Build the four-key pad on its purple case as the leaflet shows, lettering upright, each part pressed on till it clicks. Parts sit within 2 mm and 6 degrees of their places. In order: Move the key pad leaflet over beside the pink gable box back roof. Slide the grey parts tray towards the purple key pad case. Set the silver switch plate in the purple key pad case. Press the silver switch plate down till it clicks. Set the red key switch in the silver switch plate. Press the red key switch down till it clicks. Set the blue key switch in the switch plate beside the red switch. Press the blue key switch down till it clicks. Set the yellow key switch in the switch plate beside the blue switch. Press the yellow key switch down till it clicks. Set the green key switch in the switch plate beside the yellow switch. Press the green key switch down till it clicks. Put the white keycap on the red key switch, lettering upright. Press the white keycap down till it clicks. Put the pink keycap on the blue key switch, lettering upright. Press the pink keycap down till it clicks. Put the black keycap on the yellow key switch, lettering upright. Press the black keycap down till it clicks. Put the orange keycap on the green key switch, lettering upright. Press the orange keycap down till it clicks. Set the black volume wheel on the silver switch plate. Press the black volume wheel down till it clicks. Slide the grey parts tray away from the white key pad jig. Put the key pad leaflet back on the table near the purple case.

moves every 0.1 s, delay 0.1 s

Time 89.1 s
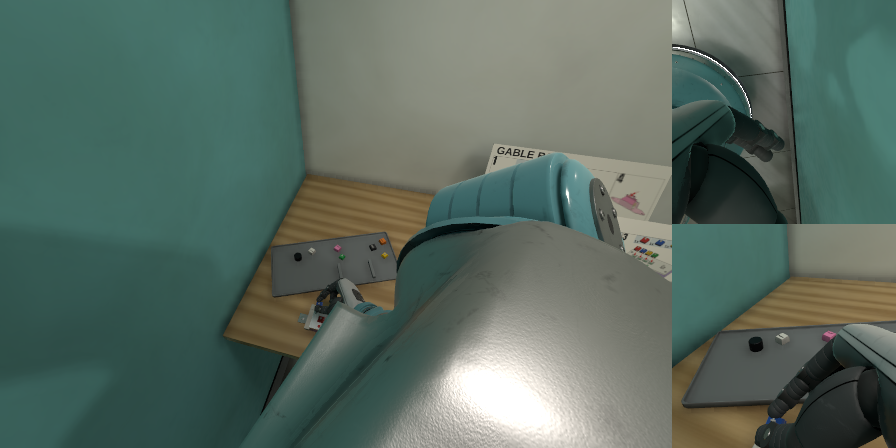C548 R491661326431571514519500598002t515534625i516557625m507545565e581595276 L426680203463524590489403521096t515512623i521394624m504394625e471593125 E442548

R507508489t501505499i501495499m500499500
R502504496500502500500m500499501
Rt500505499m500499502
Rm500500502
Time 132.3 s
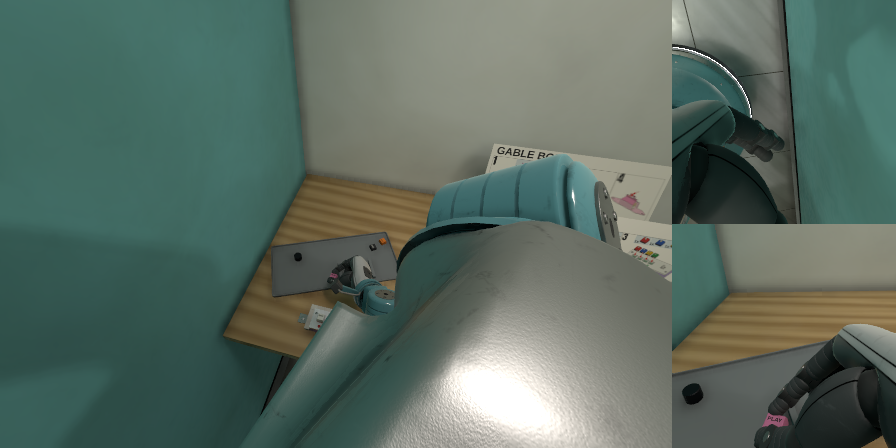C548 R497658343435571529540500592004t515532625i516559626m507544565e576599271 L426680203463524590489403521096t515512623i521394624m504394625e471593125 E442548

R495506453500490501500e511488489
R497507466500493501500e507492494
R499507479500496500500e502496496
R499505490500498500500e500499497
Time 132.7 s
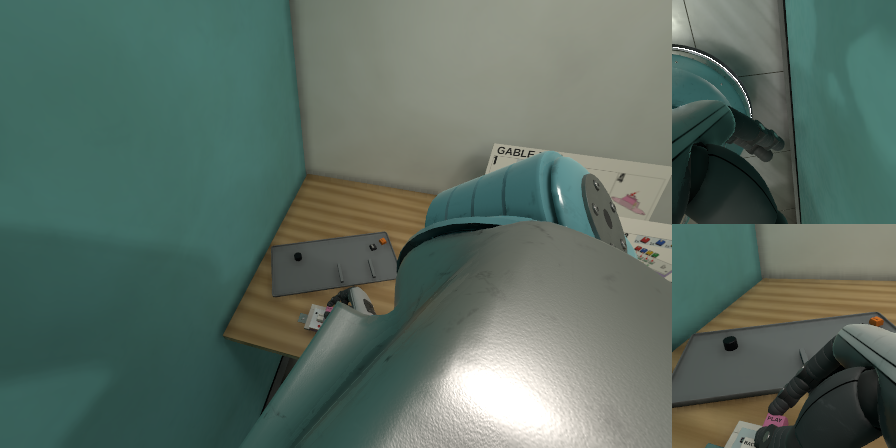C548 R495660323432571520528499596004t515532625i516559626m507544565e580594265 L426680203463524590489403521096t515512623i521394624m504394625e472593125 E442548

Re500500499
hold
hold
hold
R500501501500501500500
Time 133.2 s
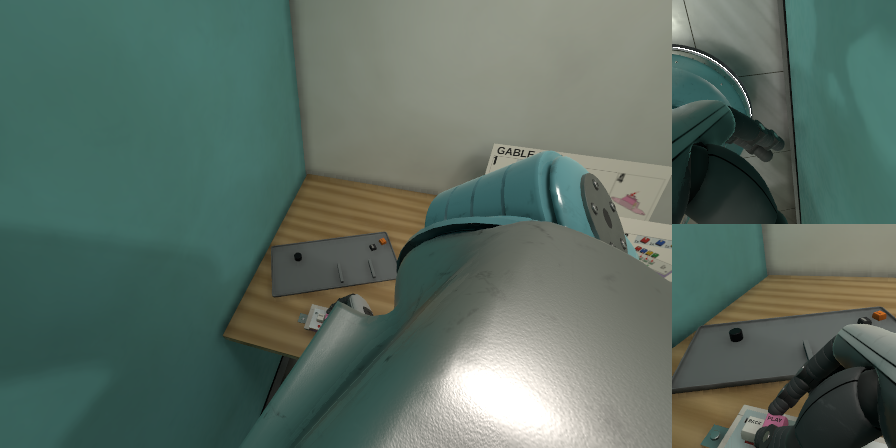C548 R495661320432570519526499597004t515532625i516559626m507544565e580594264 L426680203463524590489403521096t515512623i521394624m504394625e471593125 E442548

R500503501500503500500e498503503
R499505500e499503507
R499505500e500502508
R500505501e500501505
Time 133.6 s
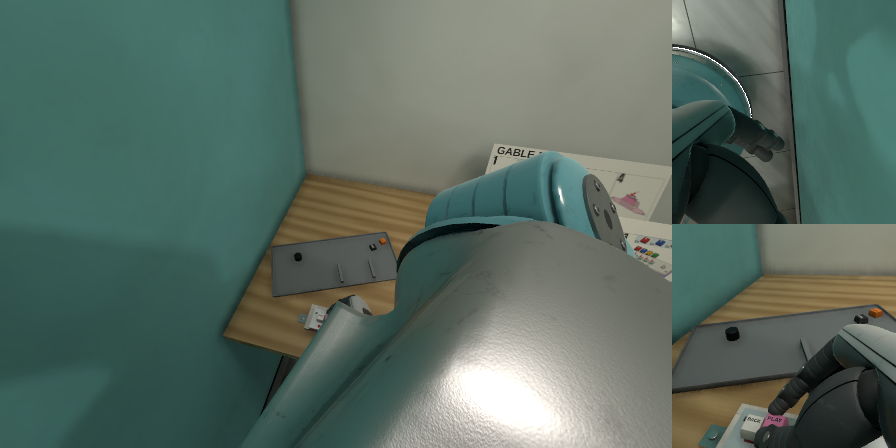C548 R495662321432570521529499596004t515532625i516559626m507544565e580595266 L426680203463524590489403521096t515512623i521394624m504394625e472593125 E442548

R500504500t502508498m500500499
hold
hold
hold
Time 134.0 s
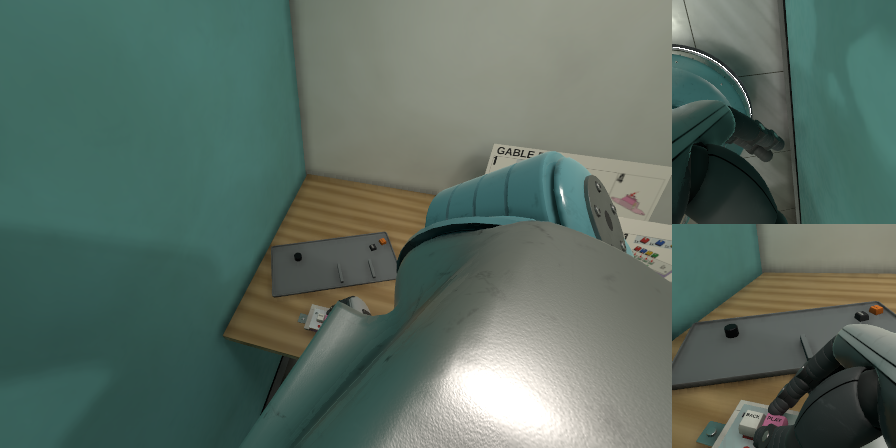C548 R495664321432570521529499596004t516532625i516559626m507544564e579595267 L426680203463524590489403521096t515512623i521394624m504394625e471593125 E442548

Rt500504499i500496499
Rt499500500i500499500
Rt500499500i500501500
Rt500498500i500501500
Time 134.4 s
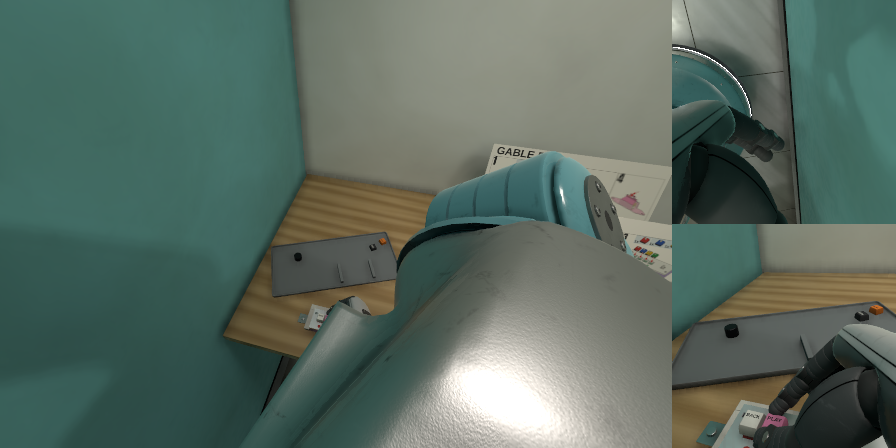C548 R495664321432570521529499596005t515531625i516559626m507544564e579595267 L426680203463524590489403521096t515512623i521394624m504394625e471593125 E442548

Rt501498500i500502500
Rt501497500i500503500
Rt500494499i500508499m500500502
Rt499496499m500500504
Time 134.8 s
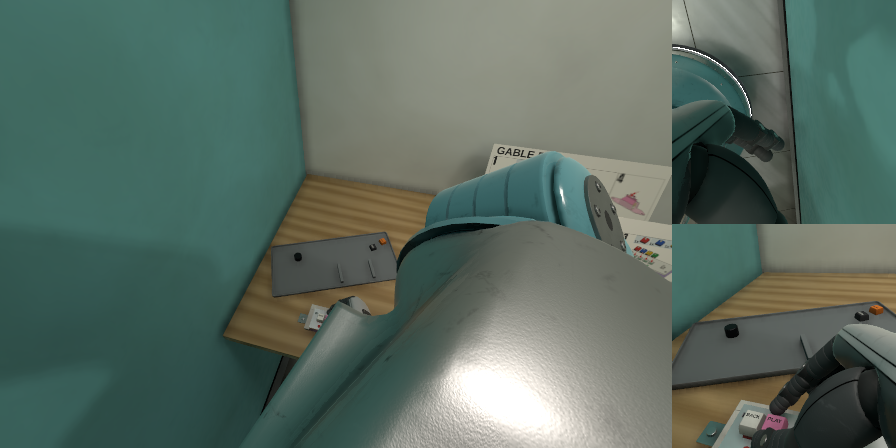C548 R495664321432570521529499596010t516528625i516562626m507544564e579595267 L426680203463524590489403521096t515512623i521394624m504394625e471593125 E442548

Rt499498500
hold
R500497499m500500502
R500491498m500500502
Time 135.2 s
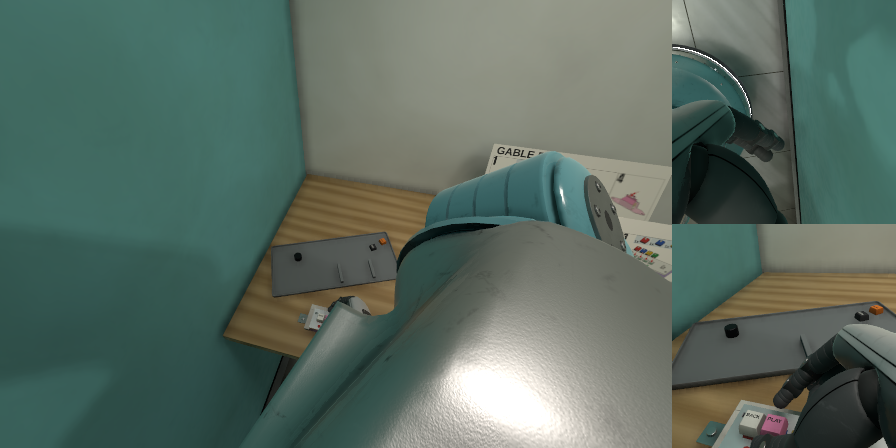C548 R495664321432570521529499596016t515525624i516568625m507544568e579595267 L426680203463524590489403521096t515512623i521394624m504394625e471593125 E442548

R500490493m500500502
R499493485m500500502
R498499484m500500502e500498492
R499505491m500500502e499501501
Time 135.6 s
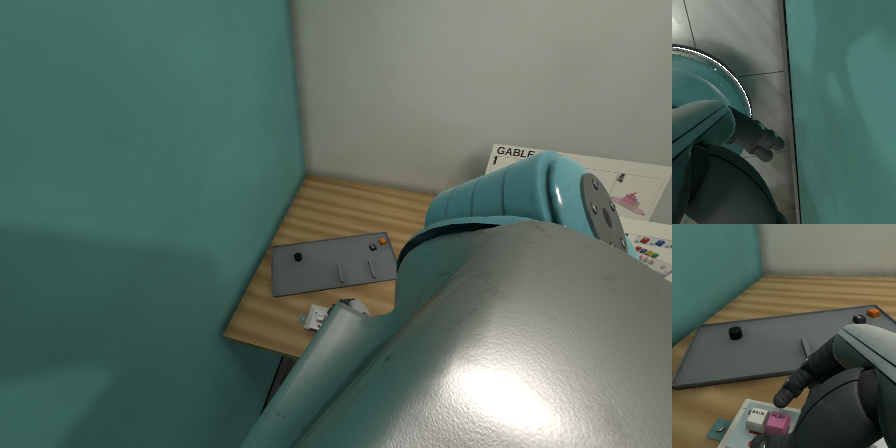C548 R494660316432571521529500596016t515525625i516569625m507544571e580593264 L426680203463524590489403521096t515512623i521394624m504394625e471593125 E442548

R500510498m500500502e498504506
R500512501
R500512499m500500502
Ri498502501
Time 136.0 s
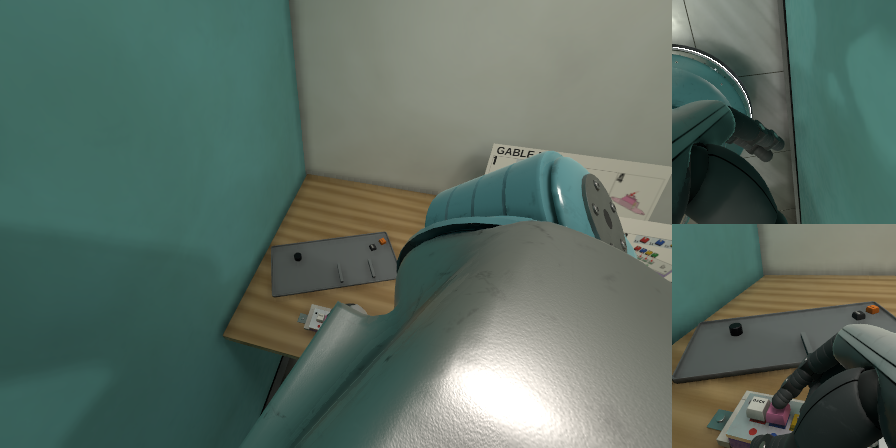C548 R494662316432570522529498596015t515525625i517566624m507544573e580594265 L426680203463524590489403521096t515512623i521394624m504394625e471593126 E442548

R499504498
R499496499
R504488501i497502501
R515482504
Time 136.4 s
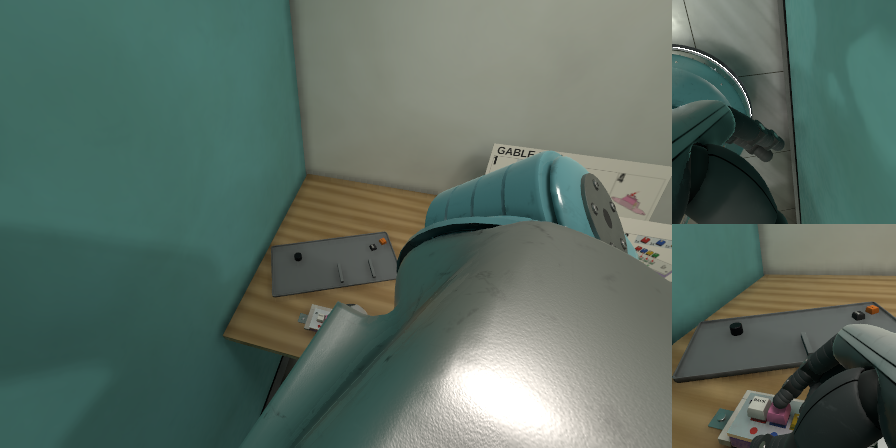C548 R495661315432570521529499596016t515525625i515568626m507544574e580594264 L426680203463524590489403521096t515512623i521394624m504394625e472593125 E442548

R521484505i500499500
R519489505
R513494504
hold
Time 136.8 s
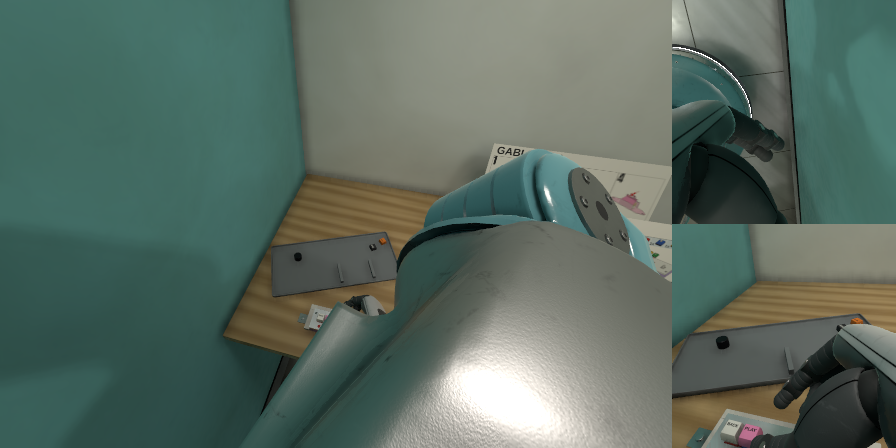C548 R502655317432571520529500596016t515525625i515568626m507544574e587587266 L426680203463524590489403521096t515512623i521394624m504394625e471593125 E442548

hold
hold
R495498509499492497500e506498526
R490495519499483494500e511494554
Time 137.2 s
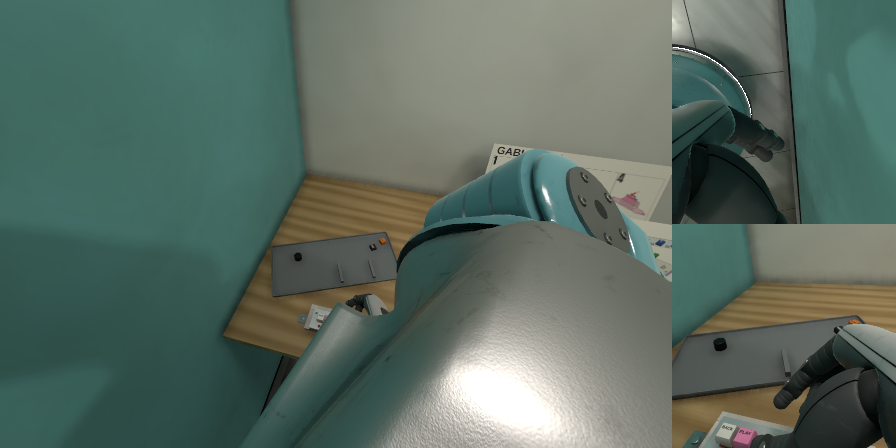C548 R503655318432571519527500596016t515525625i515568626m507544574e588586266 L426680203463524590489403521096t515512623i521394624m504394625e472593125 E442548

R488494531499475491500e511484581
R489494538499469489500e504471598
R493494541501467488500e494459600
R498496541503467488500
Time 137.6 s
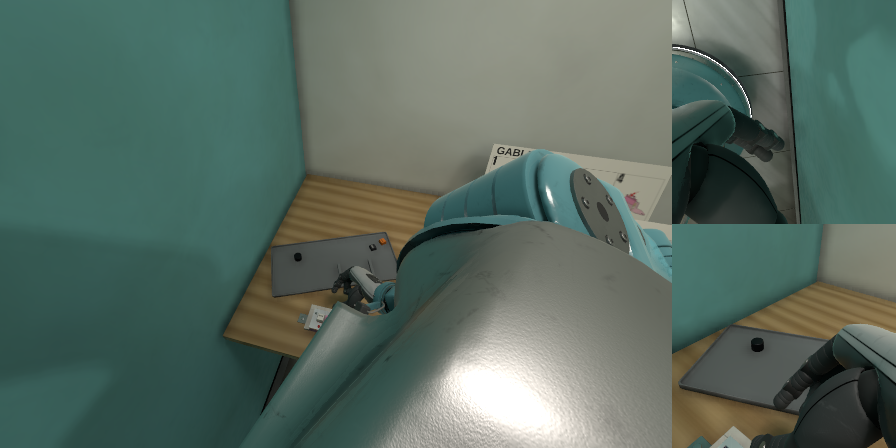C548 R498653330440580493488499599016t515525625i515568626m507544574e592579297 L426680203463524590489403521096t515512623i521394624m504394625e471593125 E442548

R501497541504467488500
R504498541505467489500
R507500539507467490500
R509501538508467490500
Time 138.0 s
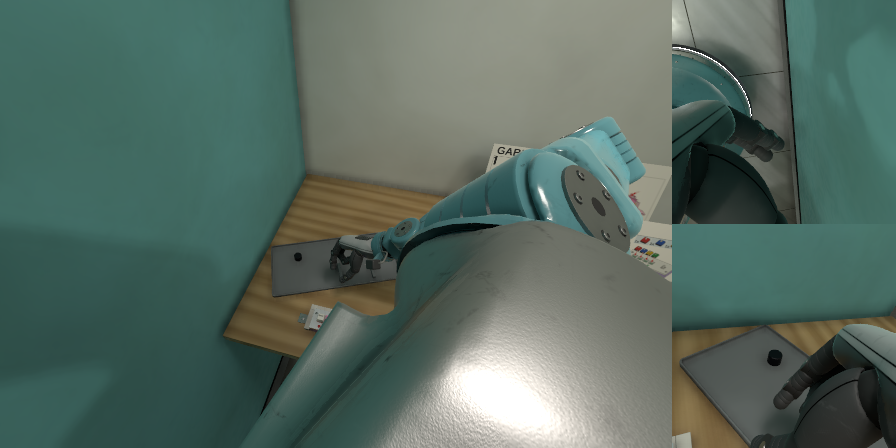C548 R501652347463589475442499581016t515525625i515568626m507544574e584560329 L426680203463524590489403521096t515512623i521394624m504394625e472593125 E442548

R512502536509467491500
R515502535510467493500
R518504533511467494500e494513501
R521505530511467495500e493520499
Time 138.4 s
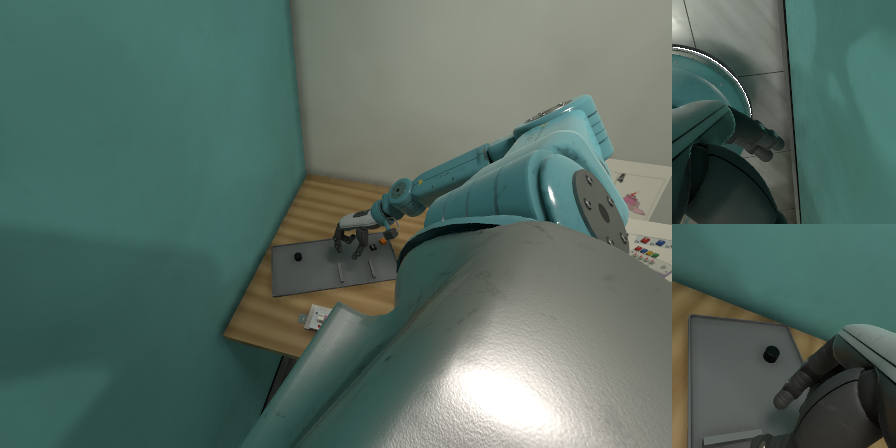C548 R507653363487596476410499544016t515525625i515568626m507544574e577556337 L426680203463524590489403521096t515512623i521394624m504394625e472593125 E442548

R524506527511467497500
R526506525511467498500
R527507520511469499500
R526507515510473500500
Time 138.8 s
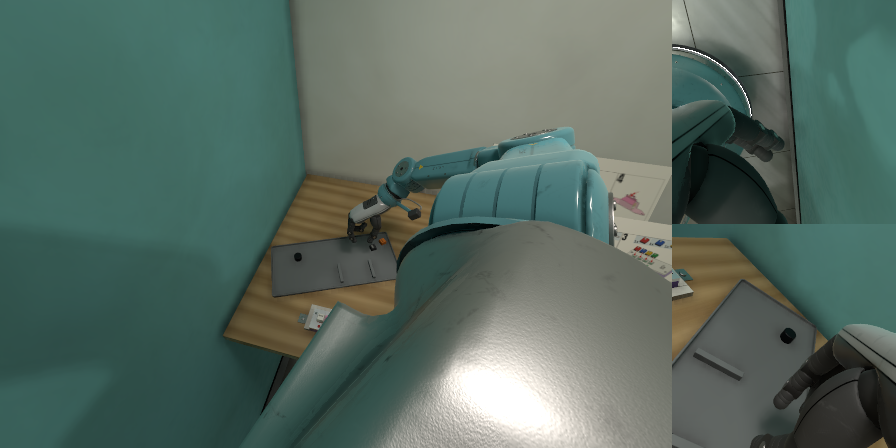C548 R518656375500599490400499496016t515525625i515568626m507544574e573566336 L426681203463524590489403521096t515512623i521394624m504394625e471593125 E442548

R521506509507480501500
R513504505505487501500
R506502501
R502500500501498500500
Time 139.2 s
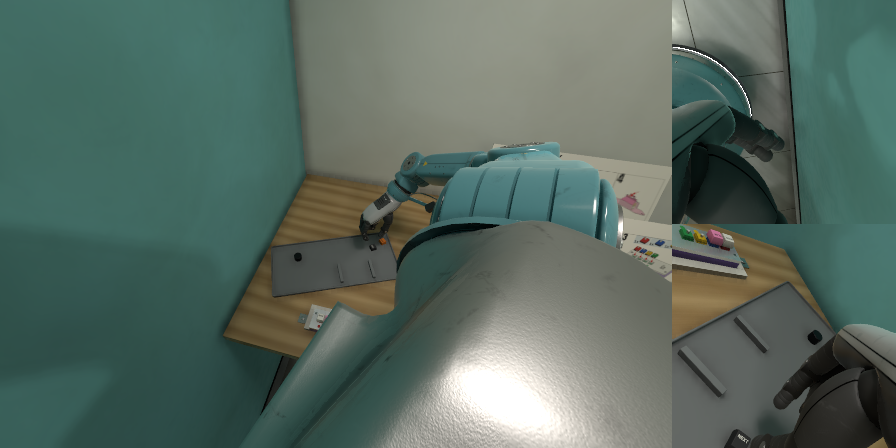C548 R526658379500600500405499470016t515525625i515568626m507544574e570570336 L426681203463524590489403521096t515512623i521394624m504394625e471593125 E442548

hold
hold
R500505501
R500510501
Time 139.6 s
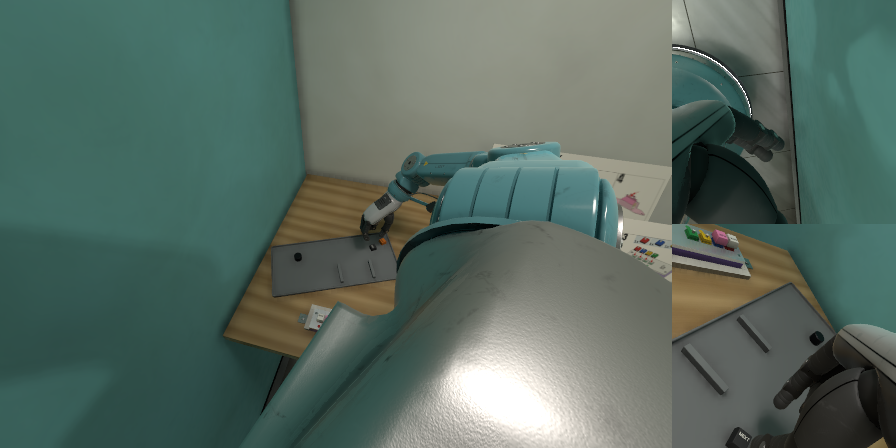C548 R526658379500600500405500469016t515525625i515568626m507544574e570570336 L426681203463524590489403521096t515512623i521394624m504394625e471593125 E442548

R500514500500499499500
R501516500
R500517501500499500500
R500515501500498500500
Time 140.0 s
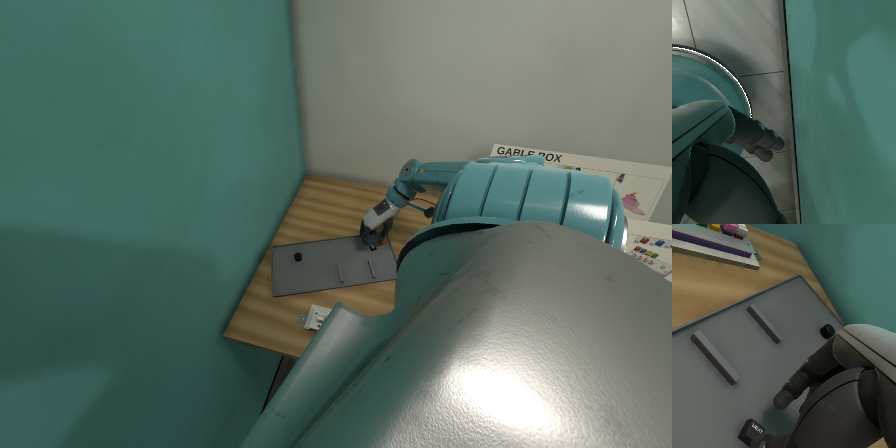C548 R527664379500600500405500468016t515525625i515568626m507544574e566575336 L426681203463524590489403521096t515512623i521394624m504394625e471593125 E442548

R500511500
R500507499
R497503499
R494501499
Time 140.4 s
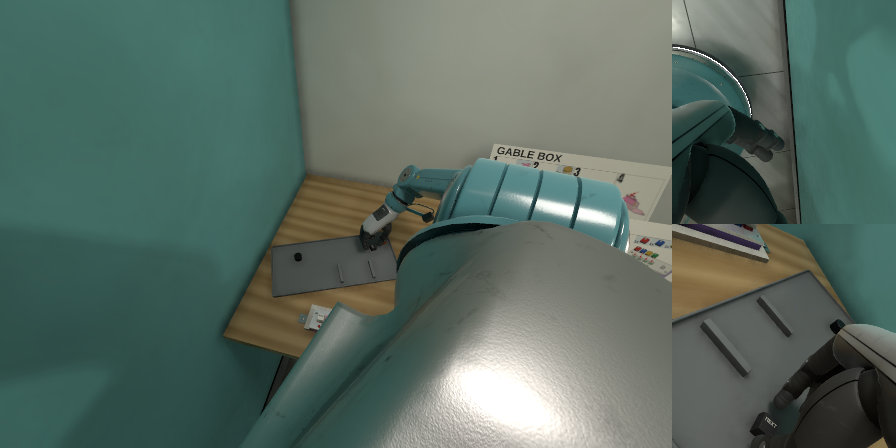C548 R526669379500600500406500466016t515525625i515568626m507544574e562580336 L426681203463524590489403521096t515512623i521394624m504394625e471593125 E442548

R493500498
R493500497
R493500497
R493499498
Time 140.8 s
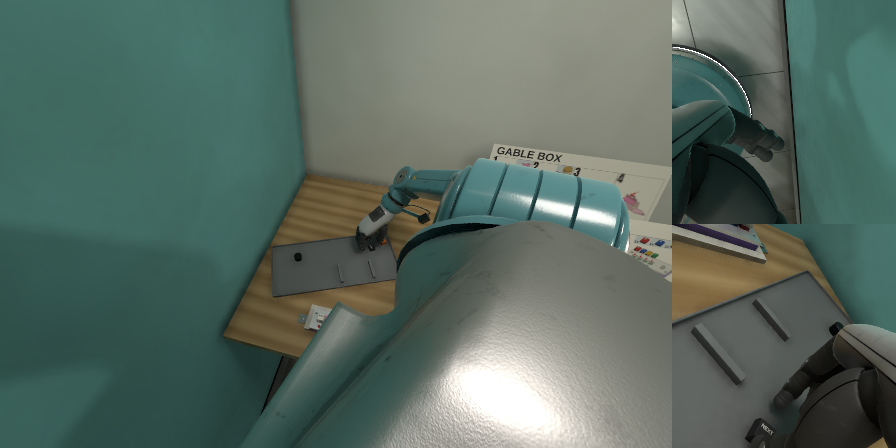C548 R523669378500600500406500466016t515525625i515568626m507544574e562580336 L426681203463524590489403521096t515512623i521394624m504394625e471593125 E442548

R497493499
R501485500
R504479501
R505478502
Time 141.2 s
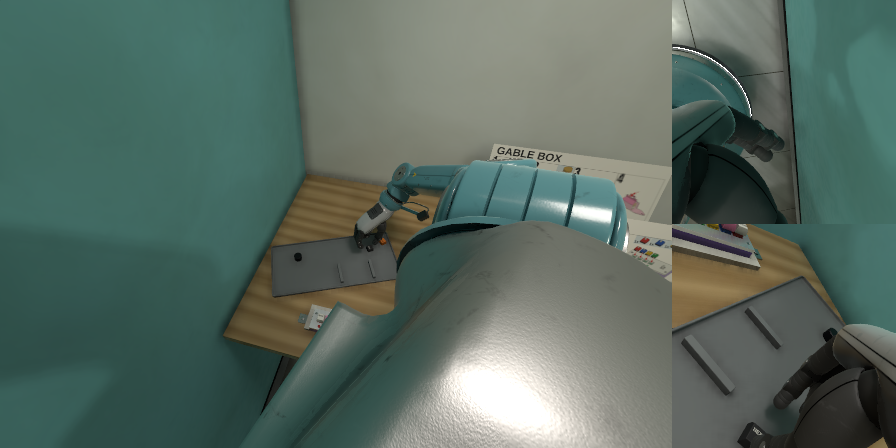C548 R523665378501600500406501466016t515525625i515568626m507544574e564577336 L426681203463524590489403521096t515512623i521394624m504394625e471593125 E442548

R504483501
R502489501
hold
R500498500
